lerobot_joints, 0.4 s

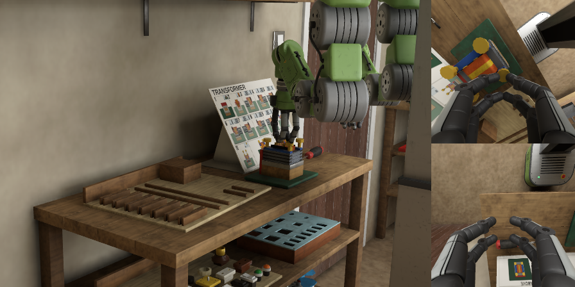R joints 51 -23 86 50 61 -150 -79, 332 -505 135, 0 0 -100, 0 100 0, 22, tips 18 -19 147, 18 19 147, -18 19 147, -18 -19 146. L joints -46 -13 83 43 60 -147 68, 380 -111 142, 0 -1 -100, -80 61 0, 9, tips 18 11 146, 18 -13 146, -18 -5 143, -18 6 143. Torso joints 761. Base. Camera -513 1476 536, 57 -79 -22, -81 -59 2
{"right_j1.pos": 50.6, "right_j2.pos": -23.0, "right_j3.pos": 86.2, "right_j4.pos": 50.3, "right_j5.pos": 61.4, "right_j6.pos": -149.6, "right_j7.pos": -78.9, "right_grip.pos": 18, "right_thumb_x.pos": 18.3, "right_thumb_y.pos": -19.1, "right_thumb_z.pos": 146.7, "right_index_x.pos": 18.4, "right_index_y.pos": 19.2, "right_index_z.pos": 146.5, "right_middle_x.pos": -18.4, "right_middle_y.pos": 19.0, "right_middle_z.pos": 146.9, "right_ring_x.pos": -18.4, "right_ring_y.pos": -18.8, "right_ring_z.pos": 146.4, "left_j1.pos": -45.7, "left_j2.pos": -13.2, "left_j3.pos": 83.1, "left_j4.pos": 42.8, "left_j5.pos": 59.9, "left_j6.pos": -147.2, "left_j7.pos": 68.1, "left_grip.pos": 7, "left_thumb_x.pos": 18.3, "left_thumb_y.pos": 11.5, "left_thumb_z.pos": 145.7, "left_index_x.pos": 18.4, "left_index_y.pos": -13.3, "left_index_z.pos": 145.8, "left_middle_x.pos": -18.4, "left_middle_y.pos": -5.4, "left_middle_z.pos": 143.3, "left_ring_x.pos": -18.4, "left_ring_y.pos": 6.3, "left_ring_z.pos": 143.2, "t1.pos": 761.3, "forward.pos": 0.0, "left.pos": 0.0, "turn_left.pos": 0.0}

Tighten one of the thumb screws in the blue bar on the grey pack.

{"right_j1.pos": 50.5, "right_j2.pos": -22.8, "right_j3.pos": 85.7, "right_j4.pos": 50.7, "right_j5.pos": 61.7, "right_j6.pos": -150.0, "right_j7.pos": -78.6, "right_grip.pos": 18, "right_thumb_x.pos": 18.3, "right_thumb_y.pos": -19.9, "right_thumb_z.pos": 146.3, "right_index_x.pos": 18.4, "right_index_y.pos": 19.5, "right_index_z.pos": 146.6, "right_middle_x.pos": -18.4, "right_middle_y.pos": 19.1, "right_middle_z.pos": 146.6, "right_ring_x.pos": -18.4, "right_ring_y.pos": -18.9, "right_ring_z.pos": 147.0, "left_j1.pos": -46.3, "left_j2.pos": -8.5, "left_j3.pos": 78.1, "left_j4.pos": 43.3, "left_j5.pos": 60.0, "left_j6.pos": -147.6, "left_j7.pos": 19.7, "left_grip.pos": 0, "left_thumb_x.pos": 18.0, "left_thumb_y.pos": 2.5, "left_thumb_z.pos": 141.6, "left_index_x.pos": 18.4, "left_index_y.pos": 0.7, "left_index_z.pos": 140.5, "left_middle_x.pos": -18.4, "left_middle_y.pos": 2.0, "left_middle_z.pos": 139.5, "left_ring_x.pos": -18.4, "left_ring_y.pos": -1.6, "left_ring_z.pos": 139.4, "t1.pos": 761.5, "forward.pos": 0.0, "left.pos": -0.2, "turn_left.pos": 0.0}
